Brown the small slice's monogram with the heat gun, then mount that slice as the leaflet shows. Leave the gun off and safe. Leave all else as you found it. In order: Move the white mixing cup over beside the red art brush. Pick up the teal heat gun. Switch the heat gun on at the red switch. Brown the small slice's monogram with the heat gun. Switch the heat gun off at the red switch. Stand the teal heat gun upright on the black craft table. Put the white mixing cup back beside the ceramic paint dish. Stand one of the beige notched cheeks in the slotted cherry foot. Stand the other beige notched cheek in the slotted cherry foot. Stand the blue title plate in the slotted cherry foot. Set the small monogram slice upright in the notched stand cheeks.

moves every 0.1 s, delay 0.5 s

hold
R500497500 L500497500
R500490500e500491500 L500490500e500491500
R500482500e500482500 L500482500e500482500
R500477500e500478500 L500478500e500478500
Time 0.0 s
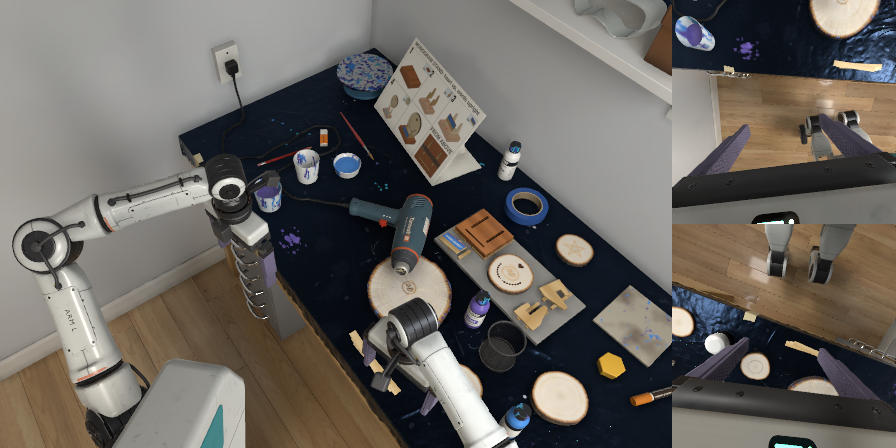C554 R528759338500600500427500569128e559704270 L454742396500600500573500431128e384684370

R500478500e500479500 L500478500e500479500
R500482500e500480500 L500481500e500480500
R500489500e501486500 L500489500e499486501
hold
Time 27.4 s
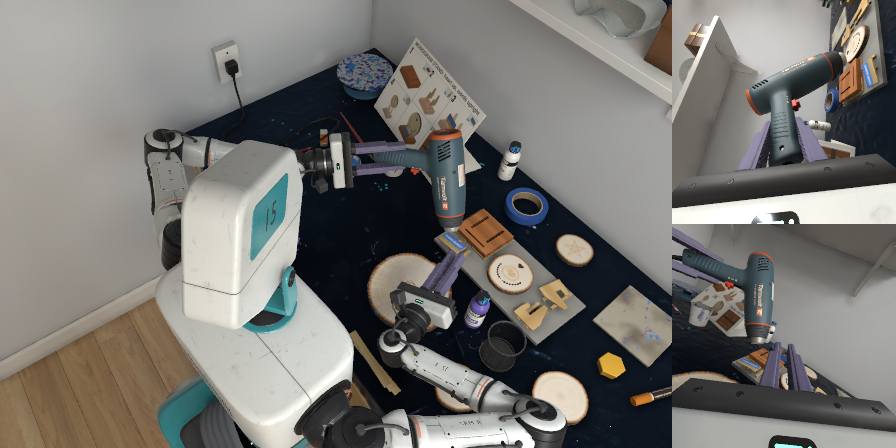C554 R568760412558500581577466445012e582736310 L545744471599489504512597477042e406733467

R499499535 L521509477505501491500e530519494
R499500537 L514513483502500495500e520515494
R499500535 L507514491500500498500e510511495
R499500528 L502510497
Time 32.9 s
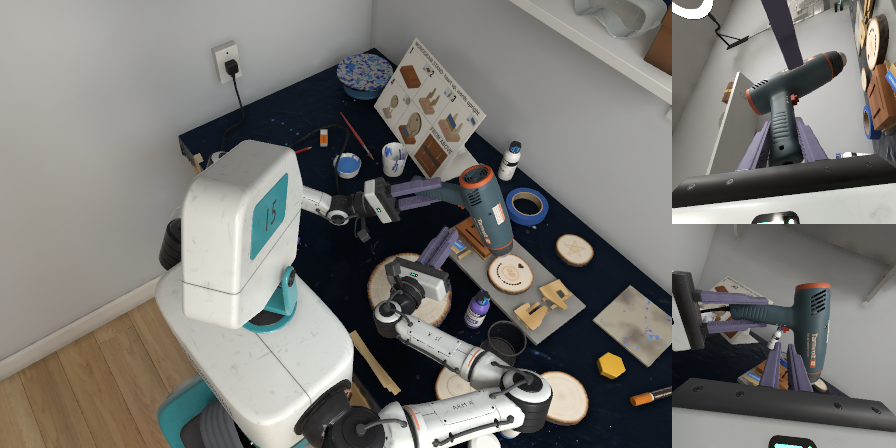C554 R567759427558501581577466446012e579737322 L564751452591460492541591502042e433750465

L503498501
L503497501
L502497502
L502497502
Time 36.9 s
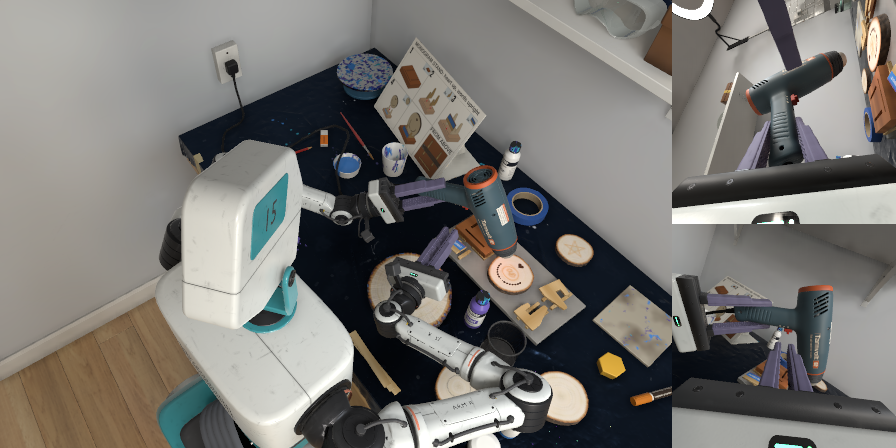C554 R567759427558501581577466446012e579737322 L566751452591459491541591501042e435751465

hold
hold
L500498500
hold
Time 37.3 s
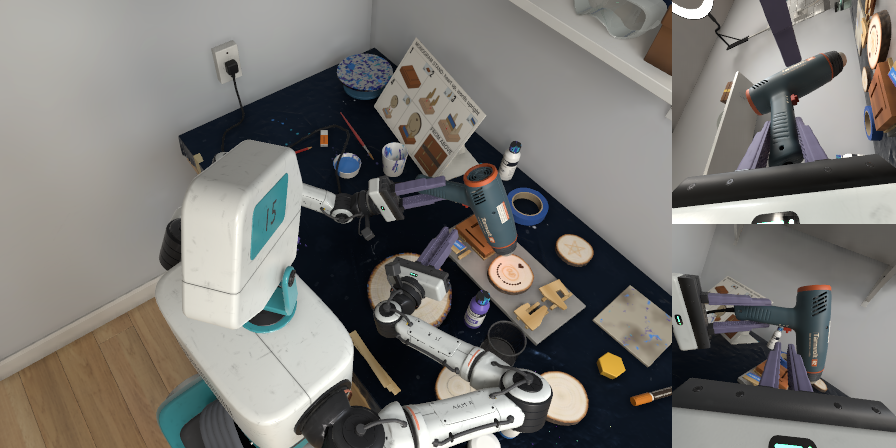C554 R567759427558501581577466446012e579737322 L566751453591459491541591501042e435750465

hold
L499498501
L497498501
L496498501
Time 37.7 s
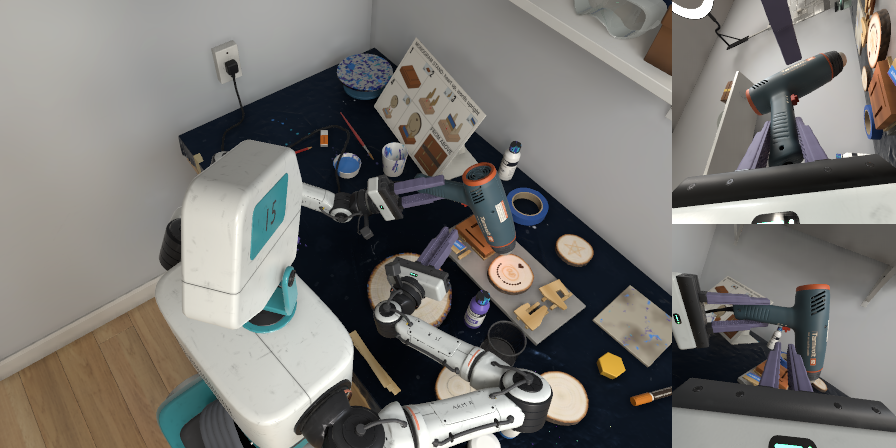C554 R567759427558501581577466446012e579737322 L566751454591459491541591501042e435750465

L496498501
L497498500
L497498499
L497498498
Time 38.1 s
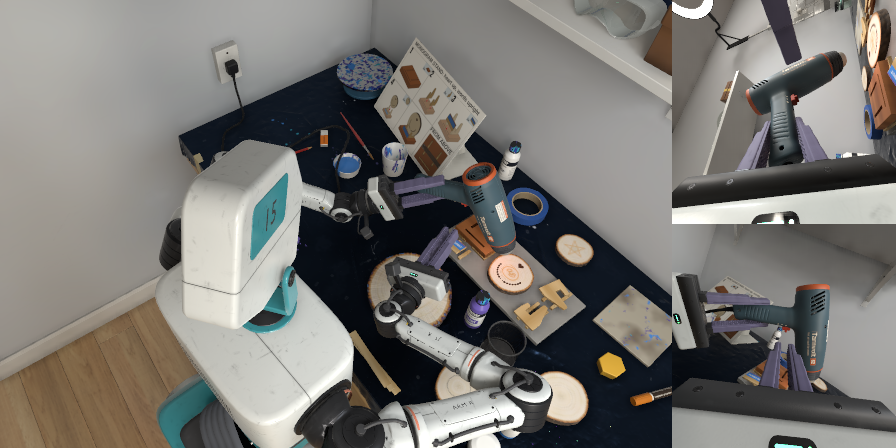C554 R567759427558501581577466446012e579737322 L566751454591459491541591501042e435750465

L497498498
L498497497
L499497497
L499498497
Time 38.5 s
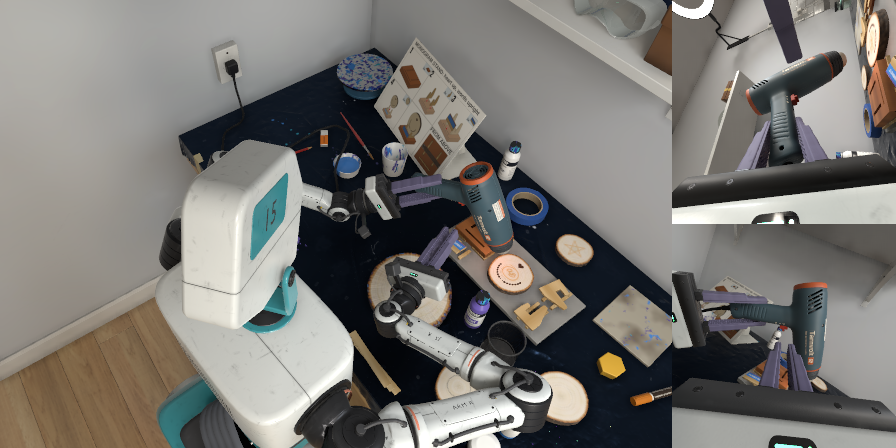C554 R567759427558501581577466446012e579737322 L564751454591460491541591501042e433750465

L499498497
L500498497
L501498497
L502498496
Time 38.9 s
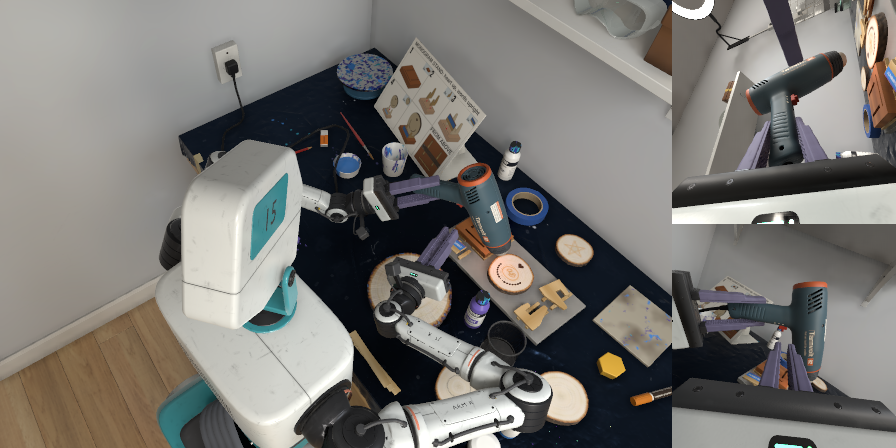C554 R567759427558501581577466446012e579737322 L563751453591460491541591501042e432750465

L502498497
L502498498
L503498499
L503497499
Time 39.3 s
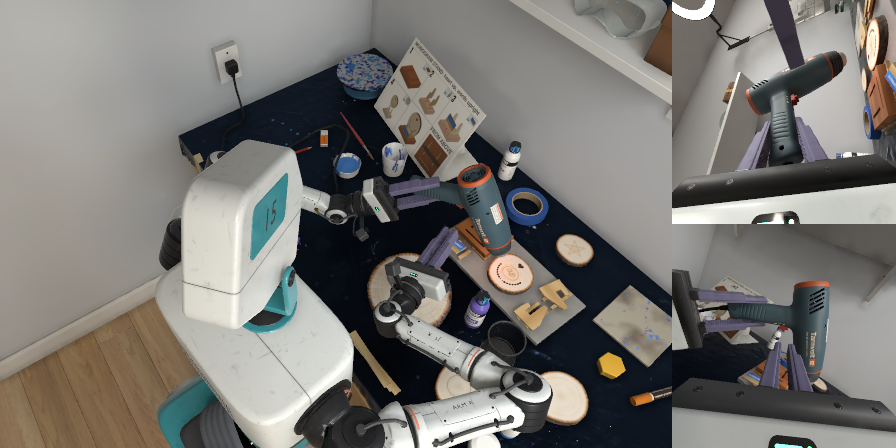C554 R567759427558501581577466446012e579737322 L563751452591460491541591501042e432750465

L503497500
L503498501
L503498501
L502498501
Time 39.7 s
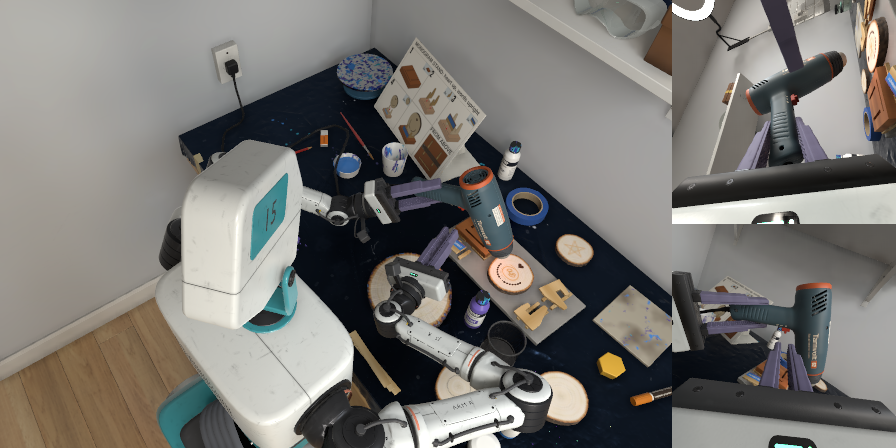C554 R567759427558501581577466446012e579737322 L564751451591460491541591501042e433751465

L502498502
L501498503
L501497503
L500497503
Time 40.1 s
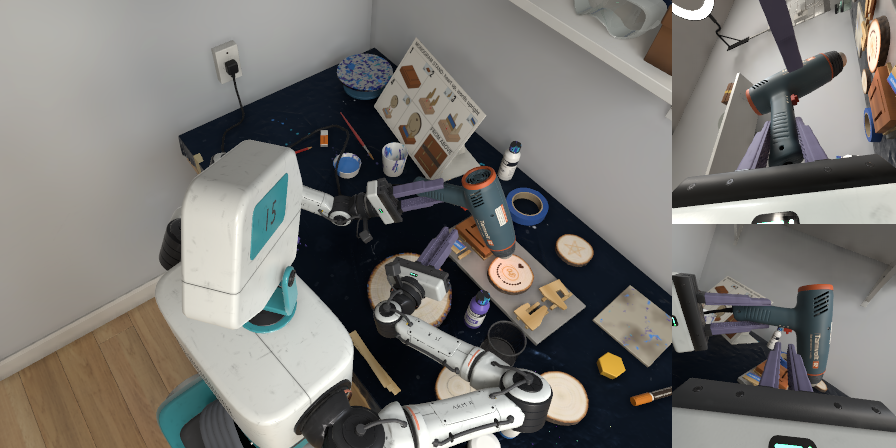C554 R567759427558501581577466446012e579737322 L566751451591459491541591501042e435751465

L499498503
L498498503
L498498502
L498498502
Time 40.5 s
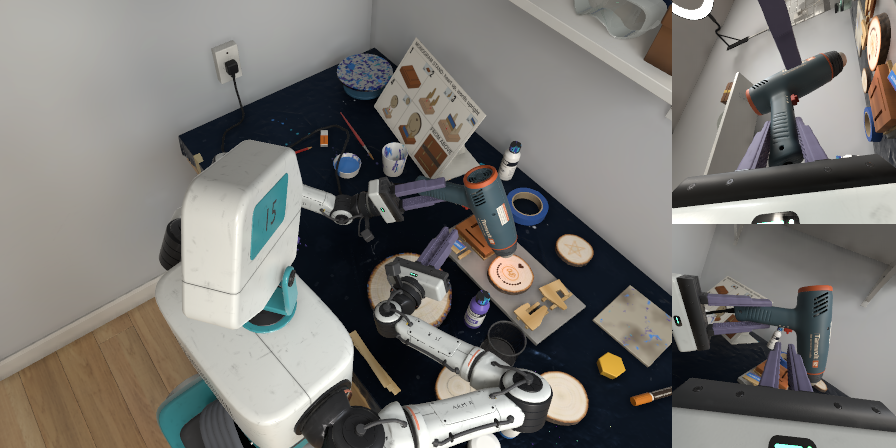C554 R567759427558501581577466446012e579737322 L566751452591459491541591501042e435751465

L497498502
L497498501
L497498500
L496498500
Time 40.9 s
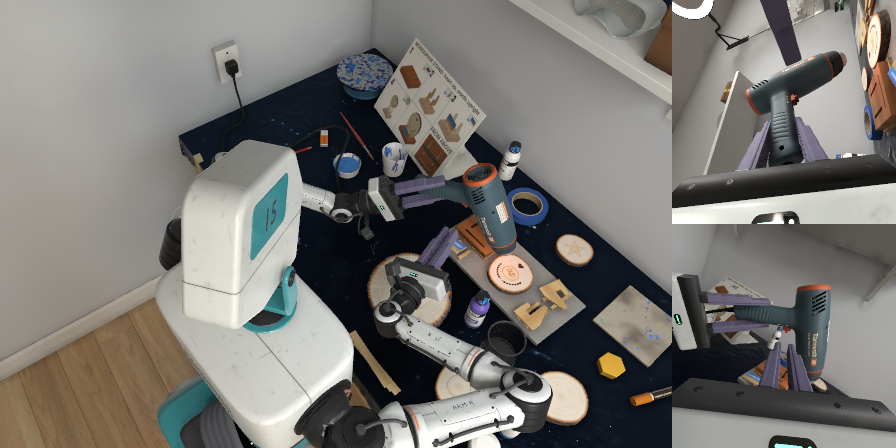C554 R567759427558501581577466446012e579737322 L566751454591459491541591501042e435750465

L496498499
L497498498
L498498498
L498498498
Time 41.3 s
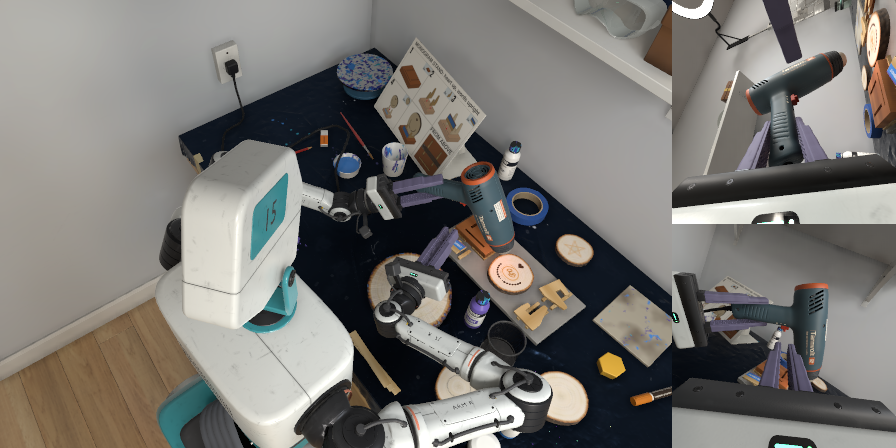C554 R567759427558501581577466446012e579737322 L565751454591459491541591501042e434750465

L498498497
L499498496
L500498496
L500498497
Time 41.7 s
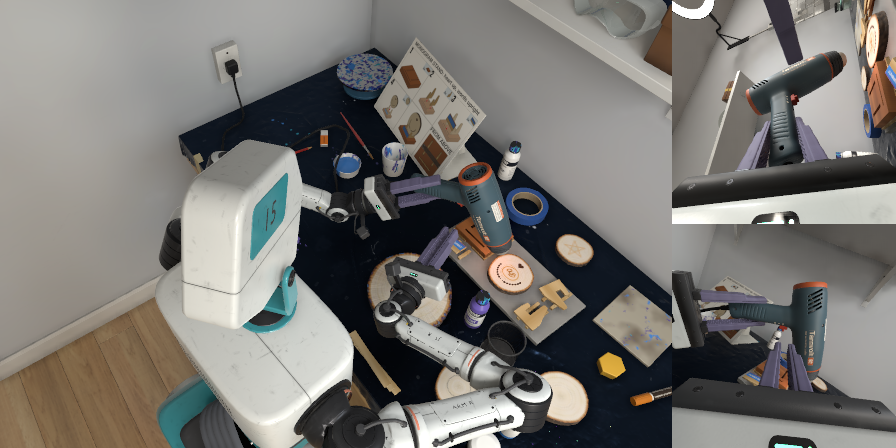C554 R567759427558501581577466446012e579737322 L564751454591460491541591501042e433750465

L501498497
L502498497
L502497497
L502497498
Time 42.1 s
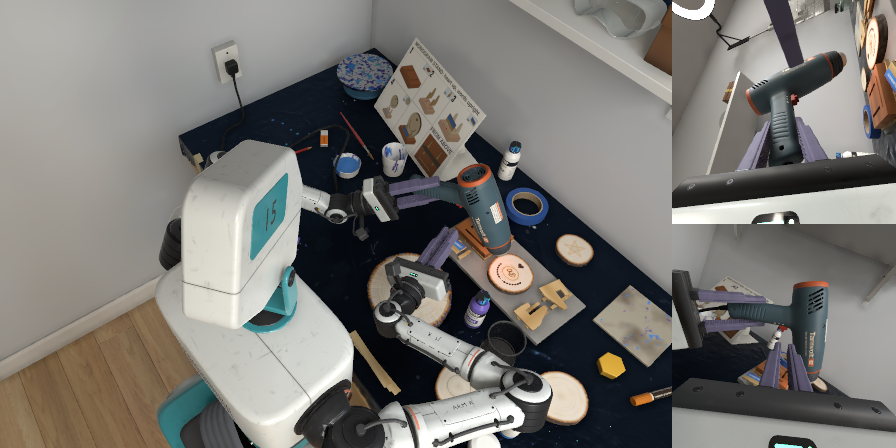C554 R567759427558501581577466446012e579737322 L563751453591460491541591501042e432750465

L503498498
L503498499
L503498500
L503498501
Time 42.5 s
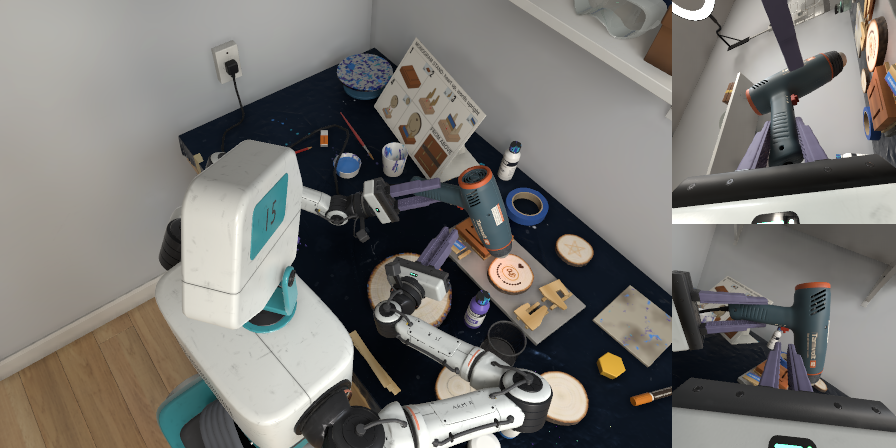C554 R567759427558501581577466446012e579737322 L564751451591460491541591501042e433751465

L503498501
L502497502
L501497502
L501498503
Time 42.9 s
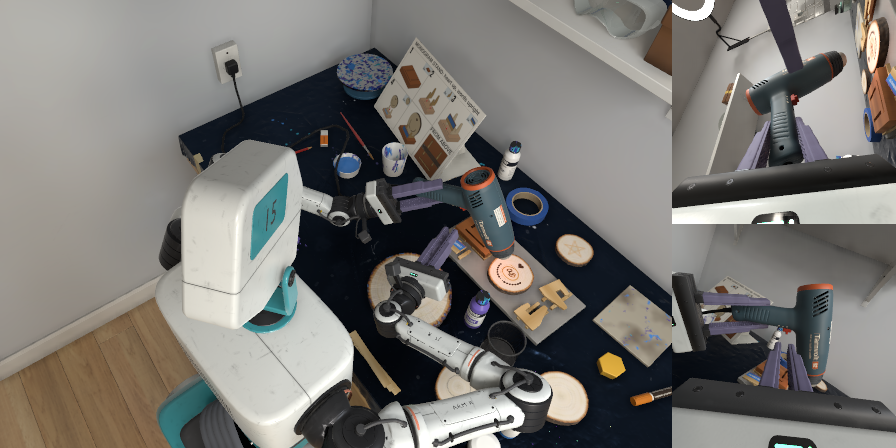C554 R567759427558501581577466446012e579737322 L565751451591459491541591501042e434751465

L501498503
L500498503
L499498503
L499498503
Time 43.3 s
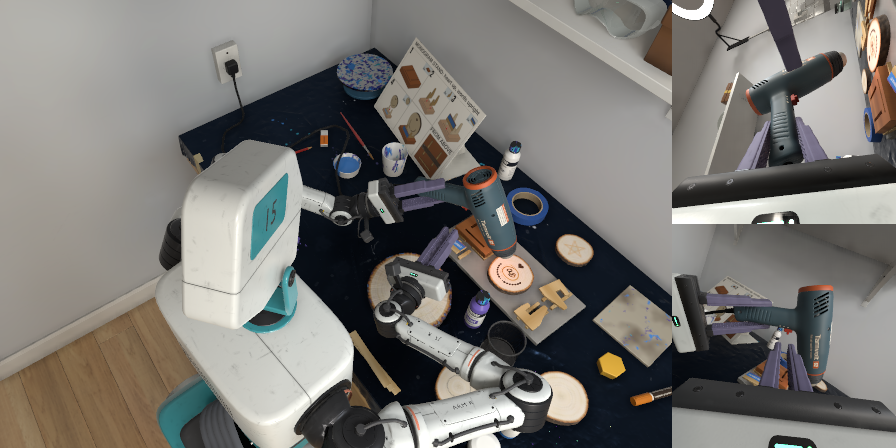C554 R567759427558501581577466446012e579737322 L566751451591459491541591501042e435751465

L499497503
L499498501
L499498500
hold
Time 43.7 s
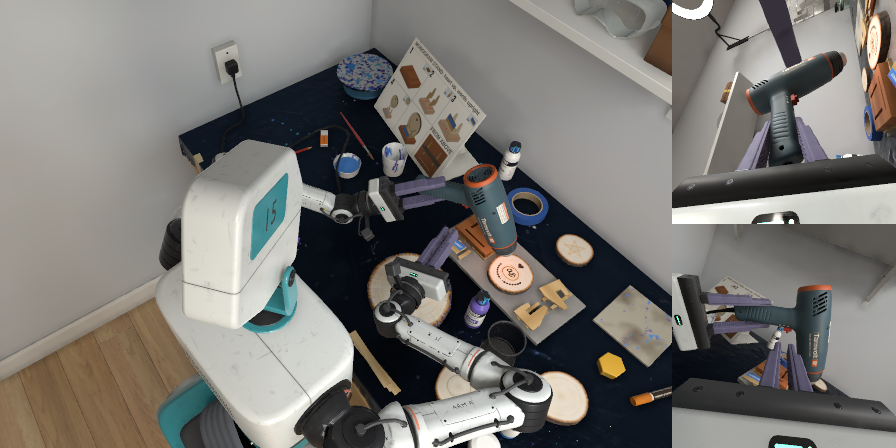C554 R567759427558501581577466446012e579737322 L566751453591459491541591501042e435751465

hold
L499498501
L497498501
L496498501
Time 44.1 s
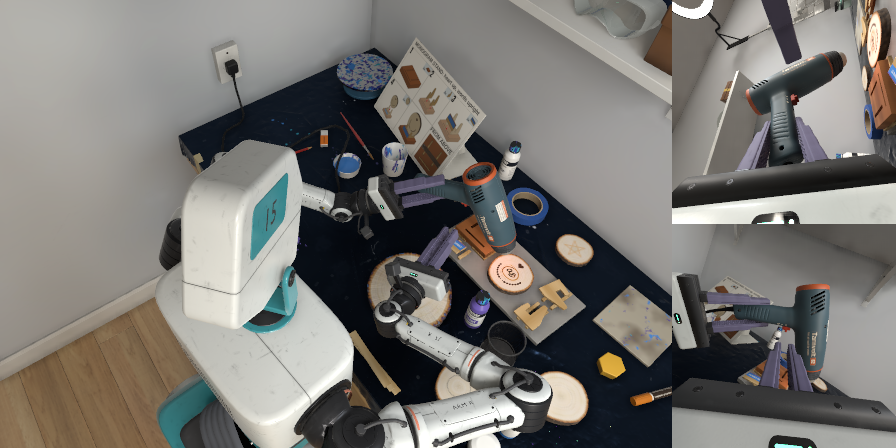C554 R567759427558501581577466446012e579737322 L566751454591459491541591501042e435750465

L496498500
L497498500
L497498499
L497498498
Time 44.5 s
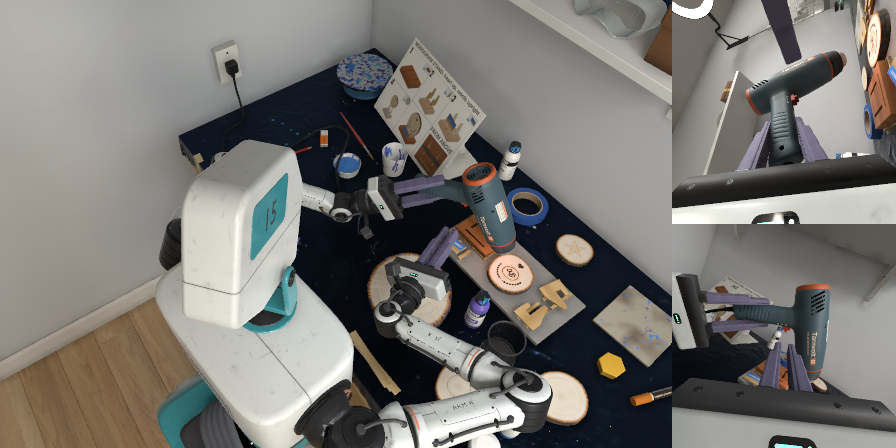C554 R567759427558501581577466446012e579737322 L566751454591459491541591501042e434750465

L497498498
L498498498
L499498497
L499497496
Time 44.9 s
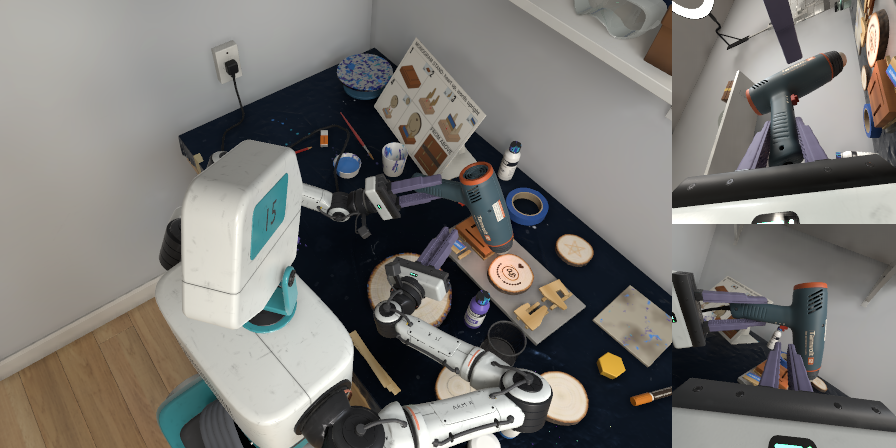C554 R567759427558501581577466446012e579737322 L564751454591459491541591501042e433750465

L499497496
L500498497
L501498497
L502498497
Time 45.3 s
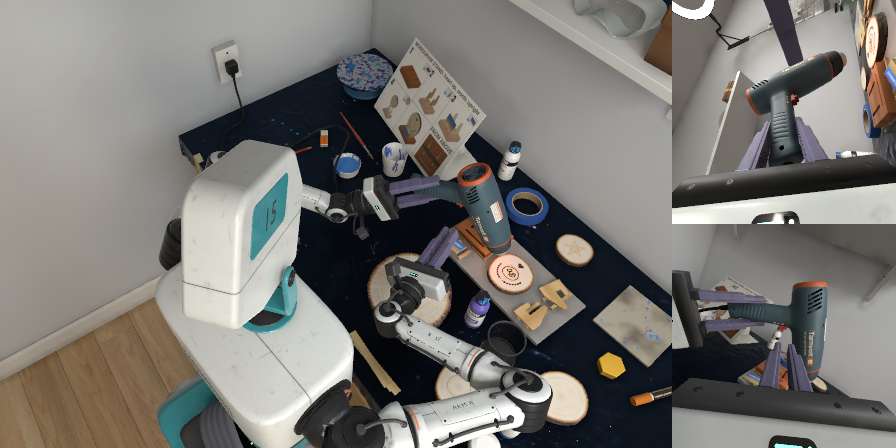C554 R567759427558501581577466446012e579737322 L563751453591459491541591501042e432750465

L502498497
L502498498
L503498499
L503498499
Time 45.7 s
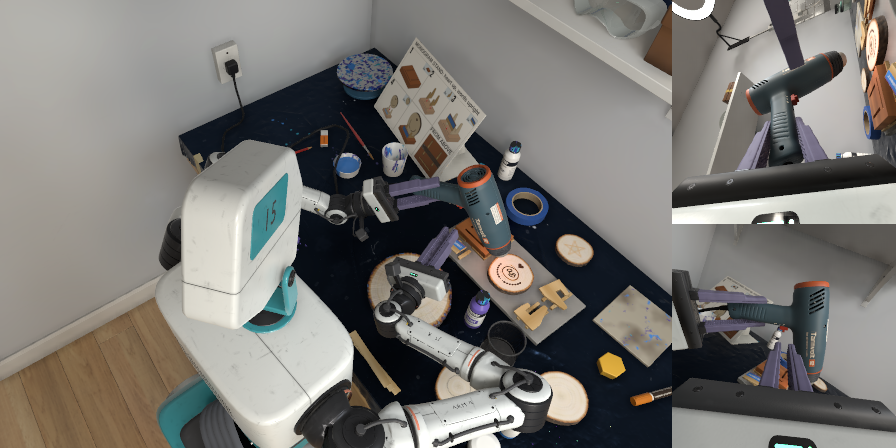C554 R567759427558501581577466446012e579737322 L563751452591460491541591501042e432751465

L503497500
L503497501
L503498501
L502498501
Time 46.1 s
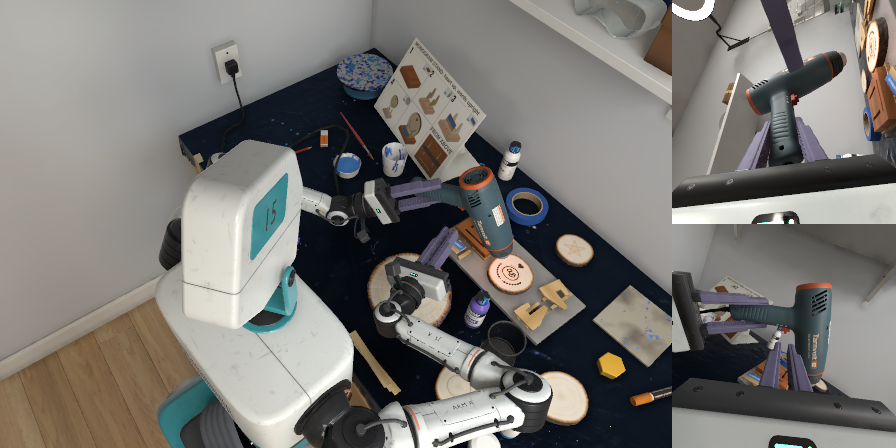C554 R567759427558501581577466446012e579737322 L564751451591460491541591501042e433751465

L502498502
L501498503
L501498503
L500497503
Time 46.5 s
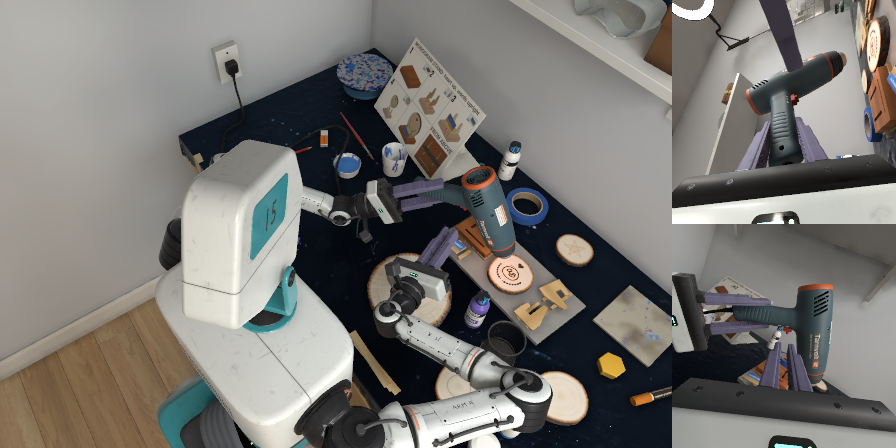C554 R567759427558501581577466446012e579737322 L566751451591459491541591501042e435751464

L499497503
L498498503
L498498503
L498498502
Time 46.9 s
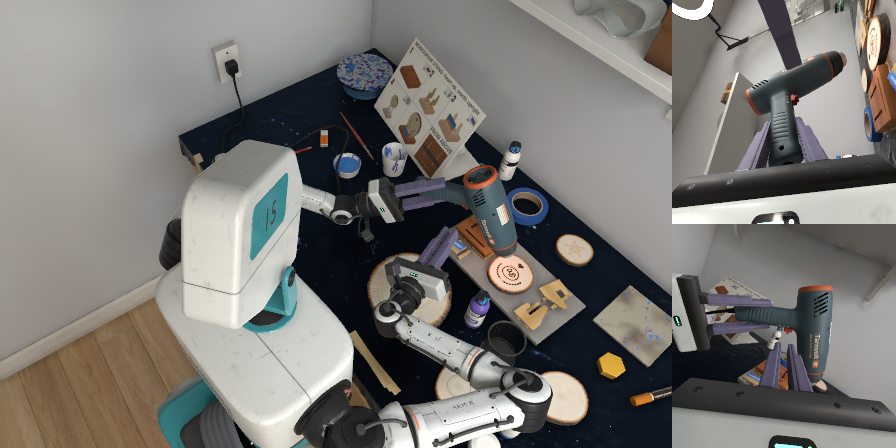C554 R567759427558501581577466446012e579737322 L566751452591460491541591501042e435751465

L497498502
L497498501
L497498500
L496498499
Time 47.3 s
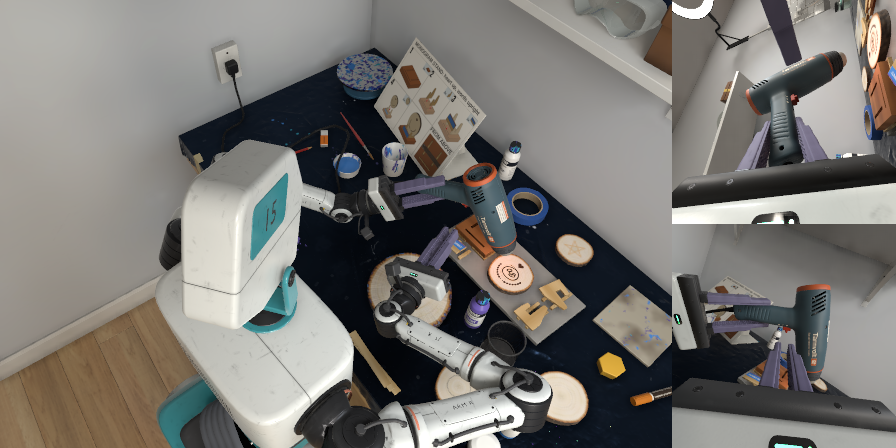C554 R567759427558501581577466446012e579737322 L566751454591459491541591501042e435751465

L496498499
L498498498
L499498497
L499498497
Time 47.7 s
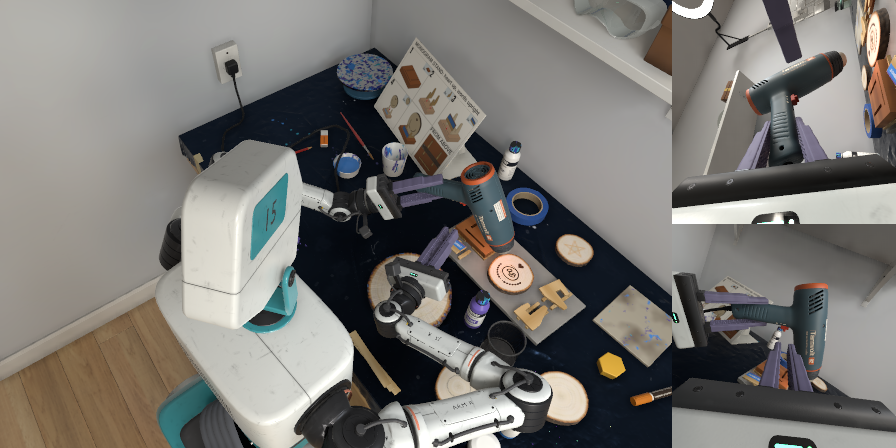C554 R567759427558501581577466446012e579737322 L565751454591459491541591501042e434750465

L500498497
L501498497
hold
L501497499
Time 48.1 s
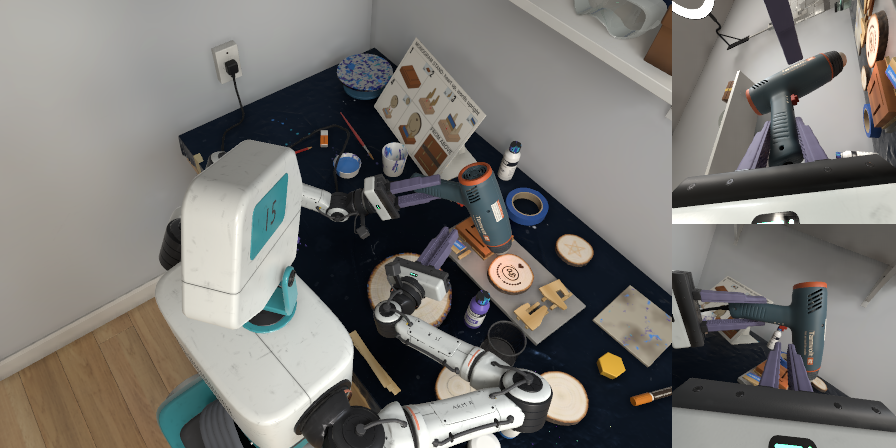C554 R567759427558501581577466446012e579737322 L564751454591459491541591501042e433750465

L502497499
hold
L501498500
hold
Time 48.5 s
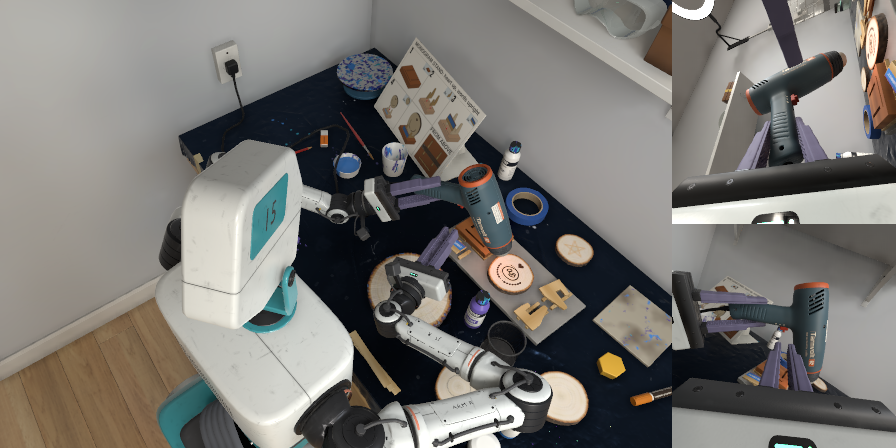C554 R567759427558501581577466446012e579737322 L564751453591460491541591501042e433751465

hold
L500498500
R500500501
R506500508
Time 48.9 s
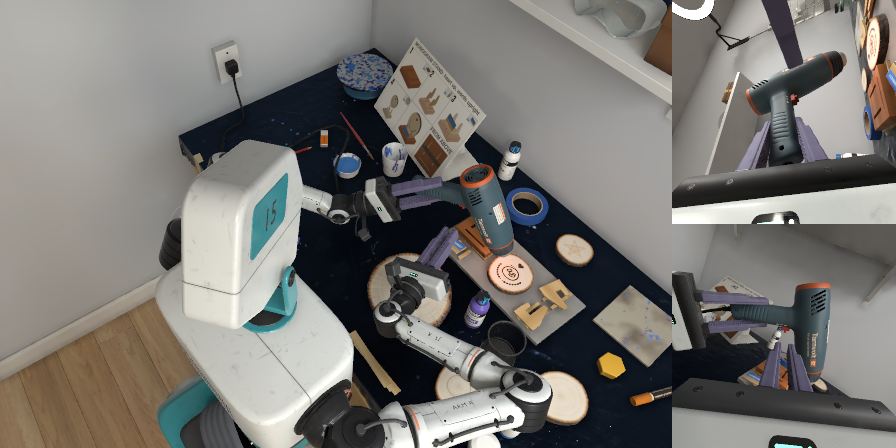C554 R567759427558501581577466446012e579737322 L565751452591460491541591501042e434751465

R512500516e499495506
R514499520e498494509
R513499521 Le500497501
R513499519
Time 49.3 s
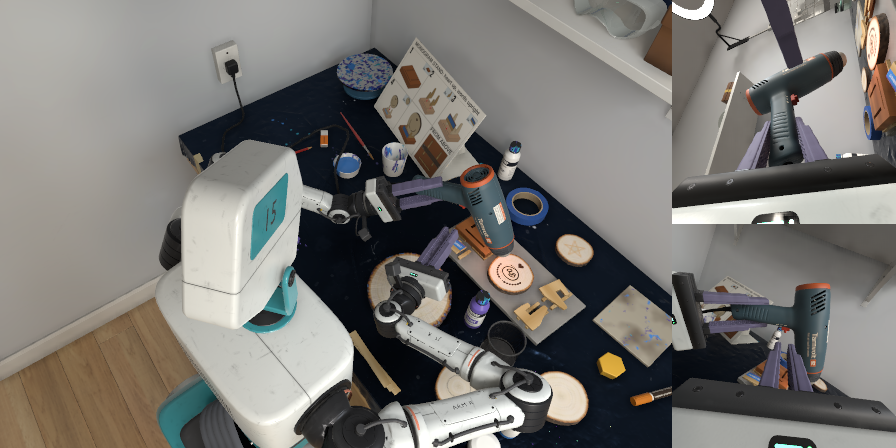C554 R567759427558501581577466446012e579737322 L565751453591460491541591501042e434751465

R512500517
R510500514
R508499511
R504499506
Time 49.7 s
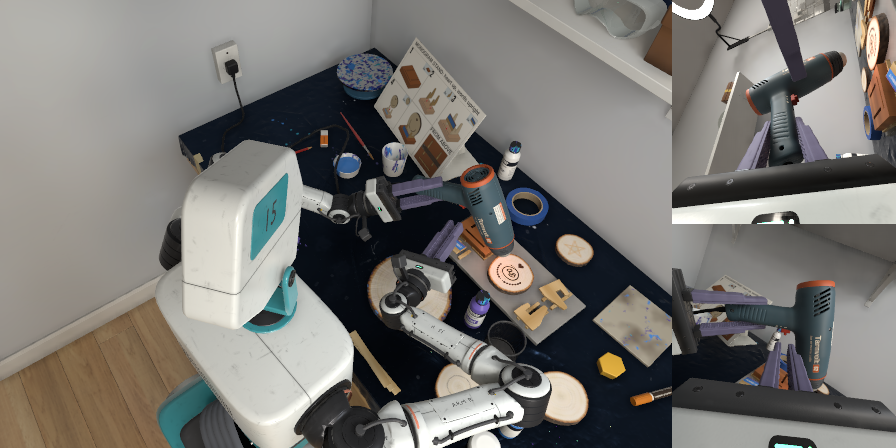C554 R572759434558500581576466445012e579735325 L565751453591460491541591501042e434751465

hold
hold
hold
hold
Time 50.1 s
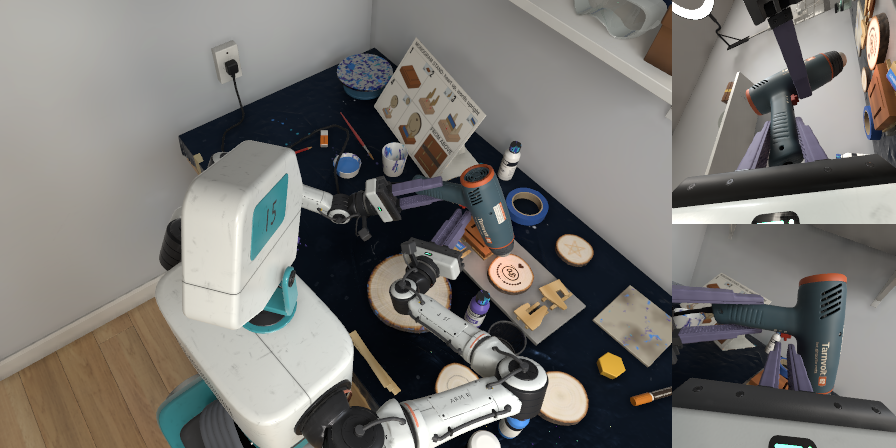C554 R577759441558500581577466445012e578734328 L565751453591459491541591501042e434750465

R498497501
R496495502
R494498504
R492502505
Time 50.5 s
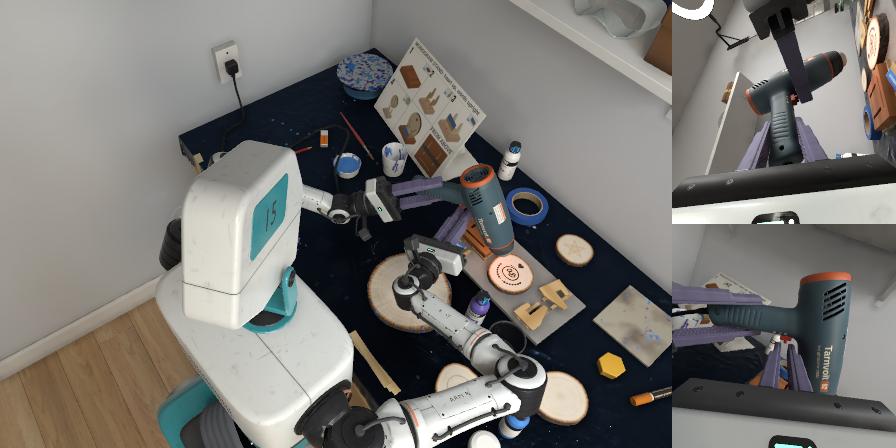C554 R577759442558501581577466446012e578734328 L565751453591459491541591501042e434750465

R490504506
R489504506
R495504502
R498504496
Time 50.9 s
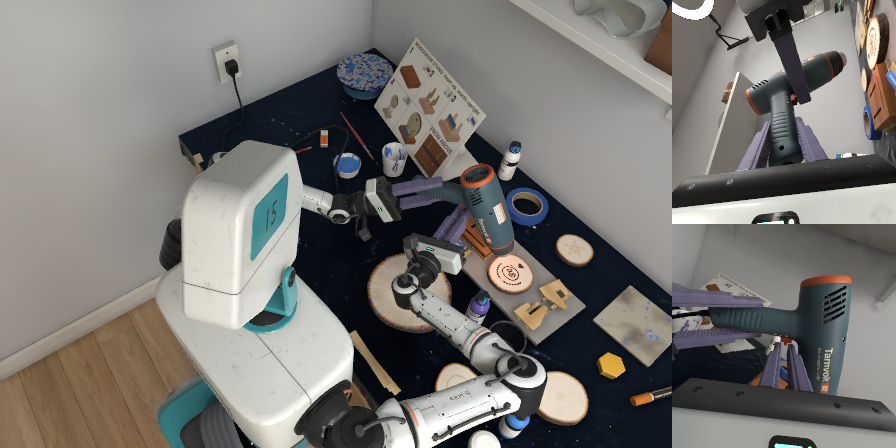C554 R576758443558501581577466446012e577734329 L565751453591459491541591501042e434750465

R496503486
R490501478
R490500471
R493500466e507497482
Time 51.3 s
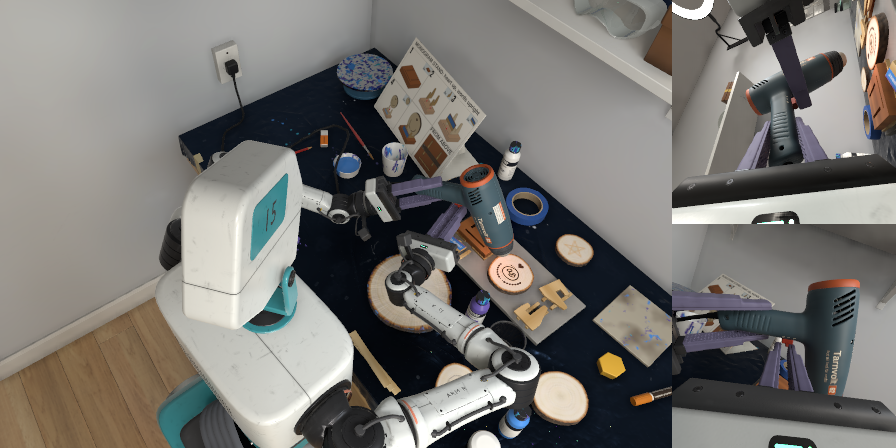C554 R573759445558501581577466446012e576736332 L565751453591460491541591501042e434750465

R496500460
R498499458
R499500461
R499500467
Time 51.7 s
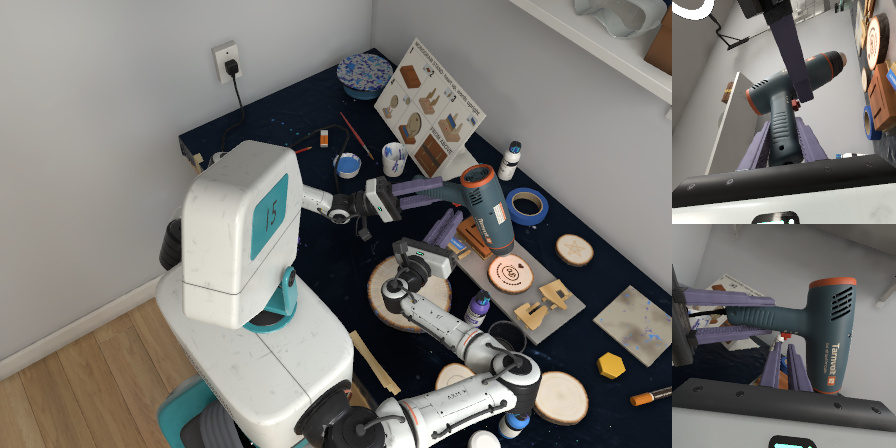C554 R570760438558501582577466446012e578737327 L565751453591459491541591501042e434750465

R500499476
R500499486
R500500494
hold
